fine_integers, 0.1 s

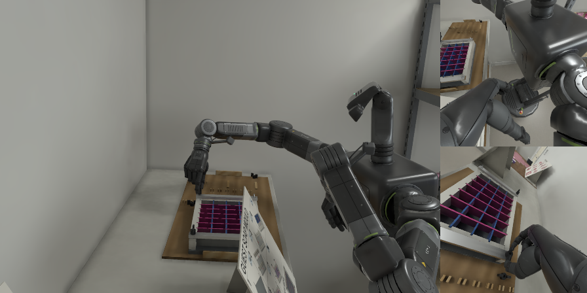R 513 -387 95, 2 -1 -100, 41 91 0, 19, tips 16 24 124, 15 72 125, 7 45 63, -10 43 56, -22 42 51. L 193 198 201, -51 28 -81, 5 95 30, 96, tips 15 12 123, 21 -106 124, 4 -106 125, -13 -107 122, -28 -104 102. Base. Camera 730 1138 659, -18 -95 -25, -98 18 4
51292,-38650,9524,6532,30531,-78,1942,1566,2367,12406,1542,7159,12538,663,4460,6284,-1020,4283,5612,-2197,4190,5106,19348,19821,20135,402,-25724,-4083,9600,1506,1200,12308,2109,-10568,12423,398,-10622,12529,-1254,-10690,12155,-2813,-10439,10221,0,0,0

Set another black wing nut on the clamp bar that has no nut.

51269,-38683,10055,6524,30537,-86,448,1668,3538,12137,1610,5863,12218,665,4464,6279,-1054,4230,5587,-2144,4142,5138,19362,19808,20139,406,-25731,-4088,9600,1506,1199,12309,2109,-10566,12424,398,-10619,12530,-1254,-10689,12154,-2812,-10438,10222,-14,2,3
